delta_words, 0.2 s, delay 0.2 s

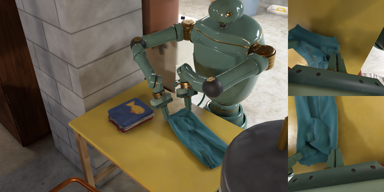R 89 1049 1290, 30 91 -27, -84 11 -53, 3. L 213 1048 1356, 9 92 -39, 89 10 45, 4. Base. Camera 1098, -2 58 82, 100 3 0

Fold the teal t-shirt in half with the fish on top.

R left 14 up 15 away 24 tipaway 3 tipleft 2 open 1 L left 14 up 15 away 24 tipaway 3 tipleft 2 open 1 B500500500
